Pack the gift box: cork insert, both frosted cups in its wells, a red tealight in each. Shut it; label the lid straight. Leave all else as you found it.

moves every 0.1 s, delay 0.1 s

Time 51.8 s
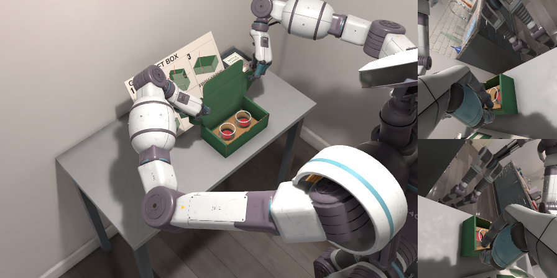C552 R547816572468595494519500402009t521542653i530567655m506575655e653758557 L489816520511590542403499526008t521455654i530433655m506420655e476780402

R507500481500533501500t501511496i500494496m500494497 L519500492500474499500t500495498i500503498m500502499
R505499479500537501500t502516494i499492496m500492497e553499493 L522500494501471499500t501488496i500506497m500504499
R501498478499540501500i500494497e550495492 L524500497501469499500t502482493i499510495m500506498
R497498477499541502500e544493492 L524499501501468500500
R494499476500540502500t502515496i500495498e535493493 L524499504501468500500
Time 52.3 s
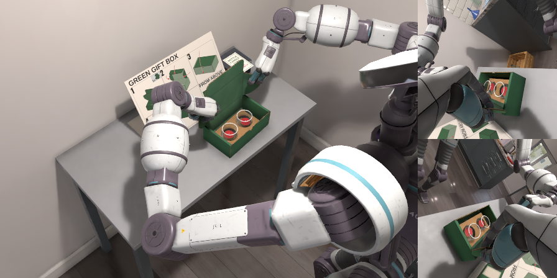C552 R549815563472595514458501409001t522545652i530562652m505571654e677758554 L498816517490590542403499478003t521453653i530436653m506423654e477787386

R492500478501537502500t501514496i499494498 L522500507501470500500
R490501480501534503500i499493497m500499500e517503494 L520501508502472500500
R492502481503531506500t501514495i499490496m500499500e515514491 L519502508505476503500
R495505481505527508500t501514496m500498500e515519488 L519505505508479506500
R500508481509520512500 L519508500512484509500
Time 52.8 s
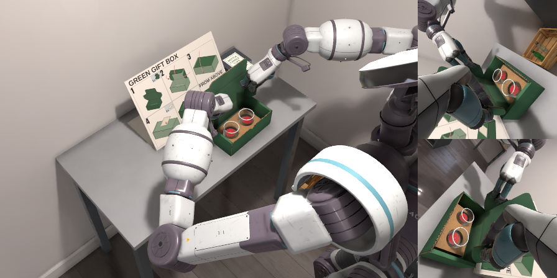C552 R546816555482593532413501450000t522545652i529563653m506568653e688758551 L506816520469589535424499435001t521453652i529436653m506426653e482794380

R504509483512513514500 L517509495515490511500
R509514483514506515500 L515515490516495513500
R510516484516501516500 L513517489516498515500
R510517486516499515500 L511517490515500515500
R509518488515499514500 L510518491514500514500
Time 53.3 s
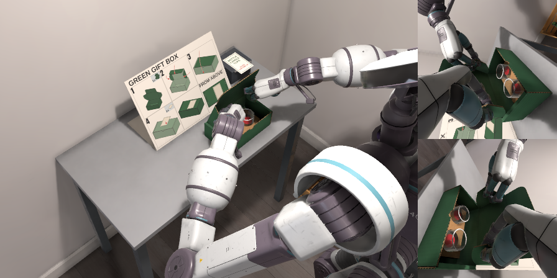C552 R549822548466576555408486463000t522545653i529563653m506566652e703770539 L514822517447567551433504425001t521452652i529435654m506426652e495808365

R508517490514499513500 L507517492514500514500
R507520491513500512500 L507520492513500513500
R506520492513500512500e518537462 L505520493513500513500t503487496i500512496
R504519493513500512500e515539458 L504519495512500513500
R504517494513500512500e513544450 L504518496512500513500
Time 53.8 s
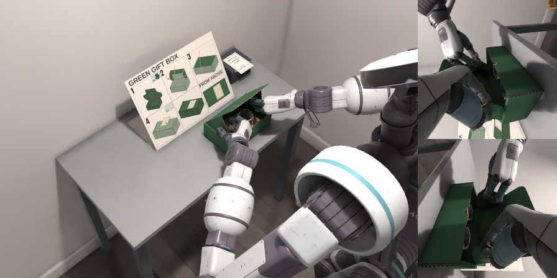C552 R552829544452554569412475458000t521545653i529563653m506566652e713786522 L517829514435542564432506427001t521452652i529435654m506426652e511819351

R503515496511500509500e510544447 L502516497510500511500
R503513497508500506500e506536455 L502514497507500508500
R501505499506500504500e502523471 L500507499504499505500
Re501511485
hold
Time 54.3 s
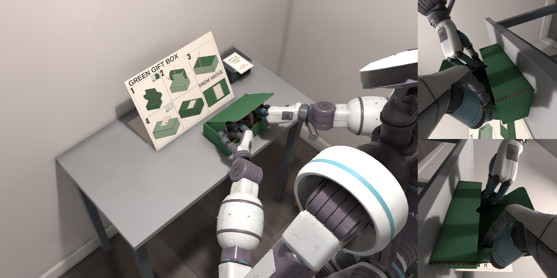C552 R553833543447540575415471455000t521546653i529564653m506566653e716800505 L517833513431528567432507427001t521452652i529435654m506426652e523825345

hold
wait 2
Rt501512496
R501500498t500505498i500495498
R507495490t500499500i500501500
R513490481m500501500
